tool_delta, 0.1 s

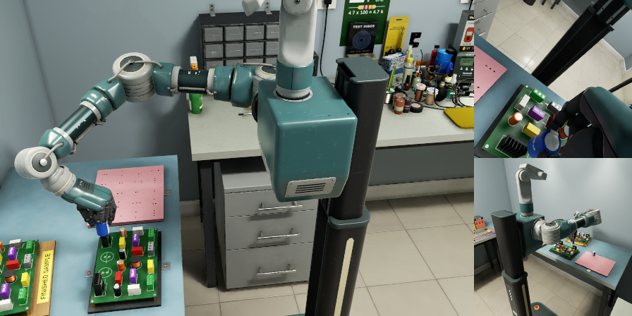R -336 777 862, 0 100 0, 99 0 14, 13, tips 15 28 124, 17 66 125, 7 45 62, -10 43 56, -22 42 51. Base. Camera 885, 0 56 83, 100 0 0

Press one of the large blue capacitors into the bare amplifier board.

R473503522500499500487t503521493i502479492m500499501r500500500l500500500 B500500500
